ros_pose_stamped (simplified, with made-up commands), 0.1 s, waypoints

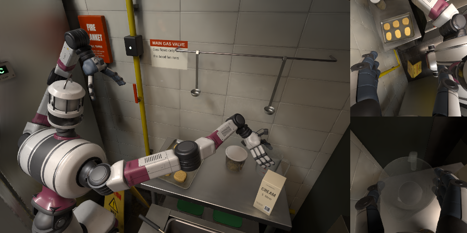R 695 -808 961, 1 -80 -60, -100 -1 0, 108, tips 0 -64 145, 23 62 147, 0 62 147, -23 62 147. L 431 -82 1275, 5 -42 -91, -95 25 -17, 126, tips 0 76 145, 23 -74 147, 0 -74 147, -23 -74 147. Camera -121 -729 1630, 74 40 -54, 47 -88 -1
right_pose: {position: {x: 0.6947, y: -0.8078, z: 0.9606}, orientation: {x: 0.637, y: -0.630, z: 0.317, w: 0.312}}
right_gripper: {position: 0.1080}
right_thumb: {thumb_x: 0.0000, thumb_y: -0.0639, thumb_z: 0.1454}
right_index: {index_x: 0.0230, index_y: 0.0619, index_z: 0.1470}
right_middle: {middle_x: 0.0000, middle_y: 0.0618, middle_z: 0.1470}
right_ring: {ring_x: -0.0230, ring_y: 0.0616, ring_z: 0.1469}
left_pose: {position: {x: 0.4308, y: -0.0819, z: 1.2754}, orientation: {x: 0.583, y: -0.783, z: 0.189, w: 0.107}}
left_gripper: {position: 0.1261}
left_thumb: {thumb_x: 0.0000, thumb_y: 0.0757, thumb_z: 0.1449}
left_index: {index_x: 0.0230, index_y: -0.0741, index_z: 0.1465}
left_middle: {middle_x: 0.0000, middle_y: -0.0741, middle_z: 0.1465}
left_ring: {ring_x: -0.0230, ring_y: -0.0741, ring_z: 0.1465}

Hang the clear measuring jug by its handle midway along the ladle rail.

right_pose: {position: {x: 0.6948, y: -0.8077, z: 0.9607}, orientation: {x: 0.641, y: -0.628, z: 0.311, w: 0.314}}
right_gripper: {position: 0.1039}
right_thumb: {thumb_x: 0.0000, thumb_y: -0.0693, thumb_z: 0.1452}
right_index: {index_x: 0.0230, index_y: 0.0608, index_z: 0.1468}
right_middle: {middle_x: 0.0000, middle_y: 0.0607, middle_z: 0.1469}
right_ring: {ring_x: -0.0230, ring_y: 0.0542, ring_z: 0.1468}
left_pose: {position: {x: 0.4309, y: -0.0816, z: 1.2754}, orientation: {x: 0.582, y: -0.783, z: 0.191, w: 0.108}}
